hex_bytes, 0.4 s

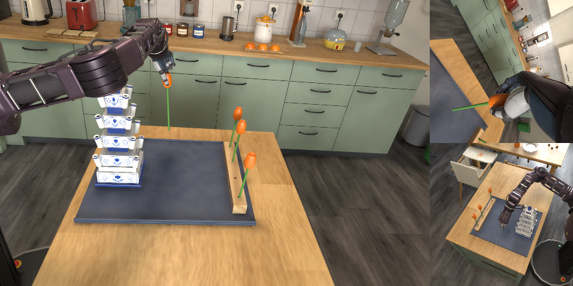R -120 388 957, 35 94 4, -18 3 98, 24, tips 13 21 104, 20 57 105, 5 58 105, -9 36 47, -18 35 43. Base. Camera 1534, 5 54 84, 100 -9 0

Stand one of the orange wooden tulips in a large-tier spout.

B7A8B761074E7F8486E167EE7F6801800800800800800800800800800800800800800800800
